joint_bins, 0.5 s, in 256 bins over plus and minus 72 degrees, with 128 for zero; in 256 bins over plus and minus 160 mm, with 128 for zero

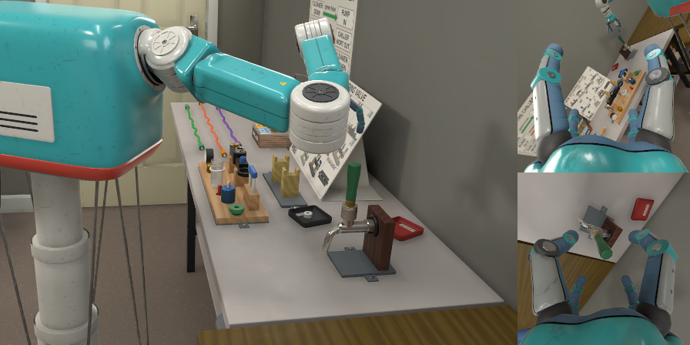R joints -46 70 59 137 -104 101 -86, 203 -561 1202, 19 -26 -95, 17 -94 29, 90, tips 0 -52 124, 51 0 123, 0 51 123, -51 0 123. L joints 35 34 0 92 -57 90 -147, 438 186 1301, -18 -98 -7, -98 18 -4, 126, tips 0 73 123, 73 0 123, 0 -73 123, -73 0 123. Torso joints 641. Base. Camera -999 -710 1561, 90 24 -36, 27 -96 5

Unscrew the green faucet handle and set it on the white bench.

126 125 128 127 123 127 126 183 128 128 128 128 128 128 128 128 128 128 128 128 128 128 128 128 128 128 128 255 128 128 128 128 128 128 128 128 128 128 128 128 128 128 128 128
